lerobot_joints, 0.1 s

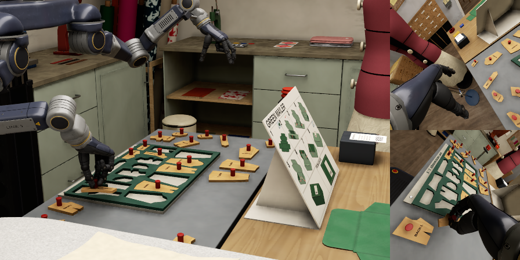R joints 85 61 -92 107 90 -76 -61, 371 -252 74, 4 -6 -100, 20 98 -5, 6, tips 15 36 124, 24 60 126, 6 54 125, -10 40 63, -22 39 57. L joints 80 76 -47 84 72 -93 -8, 458 501 289, 0 0 -100, -100 0 0, 96, tips 15 12 123, 23 -106 124, 6 -106 125, -10 -40 66, -21 -39 60. Torso joints 548. Base. Camera 1099 -1389 612, -35 89 -29, 93 36 -1
{"right_j1.pos": 85.4, "right_j2.pos": 61.5, "right_j3.pos": -91.9, "right_j4.pos": 106.8, "right_j5.pos": 90.1, "right_j6.pos": -76.3, "right_j7.pos": -61.3, "right_grip.pos": 7, "right_thumb_x.pos": 15.3, "right_thumb_y.pos": 35.8, "right_thumb_z.pos": 124.5, "right_index_x.pos": 24.2, "right_index_y.pos": 59.7, "right_index_z.pos": 125.7, "right_middle_x.pos": 6.0, "right_middle_y.pos": 54.5, "right_middle_z.pos": 125.3, "right_ring_x.pos": -9.6, "right_ring_y.pos": 40.3, "right_ring_z.pos": 63.0, "right_little_x.pos": -21.7, "right_little_y.pos": 39.3, "right_little_z.pos": 57.1, "left_j1.pos": 79.9, "left_j2.pos": 75.7, "left_j3.pos": -47.1, "left_j4.pos": 84.3, "left_j5.pos": 72.2, "left_j6.pos": -92.7, "left_j7.pos": -7.5, "left_grip.pos": 100, "left_thumb_x.pos": 15.1, "left_thumb_y.pos": 12.3, "left_thumb_z.pos": 123.0, "left_index_x.pos": 23.3, "left_index_y.pos": -105.5, "left_index_z.pos": 124.3, "left_middle_x.pos": 5.9, "left_middle_y.pos": -106.1, "left_middle_z.pos": 125.3, "left_ring_x.pos": -9.7, "left_ring_y.pos": -40.2, "left_ring_z.pos": 66.3, "left_little_x.pos": -21.4, "left_little_y.pos": -39.1, "left_little_z.pos": 59.8, "t1.pos": 547.5, "forward.pos": 0.0, "left.pos": 0.0, "turn_left.pos": 0.0}

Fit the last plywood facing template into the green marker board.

{"right_j1.pos": 84.0, "right_j2.pos": 58.5, "right_j3.pos": -98.1, "right_j4.pos": 115.0, "right_j5.pos": 79.5, "right_j6.pos": -71.2, "right_j7.pos": -51.5, "right_grip.pos": 0, "right_thumb_x.pos": 15.4, "right_thumb_y.pos": 38.5, "right_thumb_z.pos": 123.4, "right_index_x.pos": 23.7, "right_index_y.pos": 58.1, "right_index_z.pos": 124.4, "right_middle_x.pos": 6.0, "right_middle_y.pos": 52.8, "right_middle_z.pos": 124.7, "right_ring_x.pos": -9.7, "right_ring_y.pos": 40.4, "right_ring_z.pos": 62.8, "right_little_x.pos": -21.5, "right_little_y.pos": 39.3, "right_little_z.pos": 57.0, "left_j1.pos": 79.9, "left_j2.pos": 75.7, "left_j3.pos": -47.1, "left_j4.pos": 84.3, "left_j5.pos": 72.2, "left_j6.pos": -92.6, "left_j7.pos": -7.5, "left_grip.pos": 100, "left_thumb_x.pos": 15.0, "left_thumb_y.pos": 12.0, "left_thumb_z.pos": 123.1, "left_index_x.pos": 23.1, "left_index_y.pos": -105.6, "left_index_z.pos": 124.3, "left_middle_x.pos": 6.0, "left_middle_y.pos": -106.2, "left_middle_z.pos": 125.3, "left_ring_x.pos": -9.8, "left_ring_y.pos": -40.5, "left_ring_z.pos": 66.4, "left_little_x.pos": -21.3, "left_little_y.pos": -39.5, "left_little_z.pos": 60.7, "t1.pos": 548.1, "forward.pos": 0.0, "left.pos": 0.0, "turn_left.pos": 0.0}
